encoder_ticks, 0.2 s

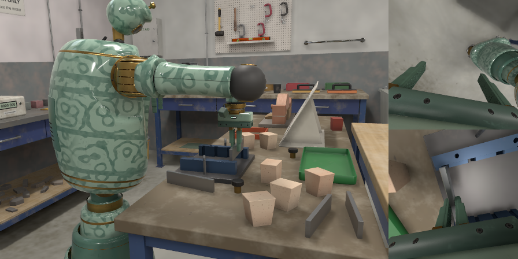R joints 95 53 -93 123 116 -104 58, 418 -212 83, 0 0 -100, -71 70 0, 10. L joints 23 96 -9 134 132 -107 45, 336 377 160, 0 -1 -100, -53 -85 0, 110. Torso joints 277. Base. Camera -157 -1169 368, 40 90 -19, 91 -41 -3
3133,2647,985,3446,3368,870,2703,10,2314,3144,1942,3573,3545,829,2561,110,277,0,0,2048

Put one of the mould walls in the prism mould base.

3125,2645,985,3441,3359,876,2701,0,2316,3145,1939,3573,3544,831,2560,110,277,0,0,2048
